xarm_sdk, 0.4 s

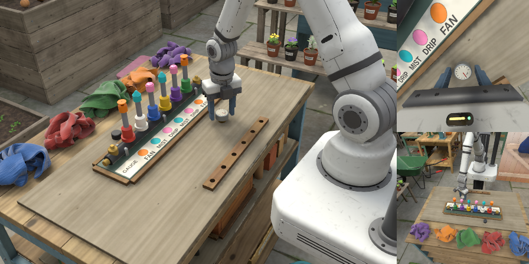R 496 -88 41, 0 0 -100, -51 -86 0, 56. Base. Camera -104 746 752, 51 -61 -61, -78 -62 -4
arm.set_servo_cartesian([496.5, -88.0, 40.9, -179.9, 0.1, -30.5])
arm.set_gripper_position(435)
base.move(0.0, 0.0, 0.0)

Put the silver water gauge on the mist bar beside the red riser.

arm.set_servo_cartesian([497.0, -88.1, 40.7, -179.9, 0.1, -30.5])
arm.set_gripper_position(37)
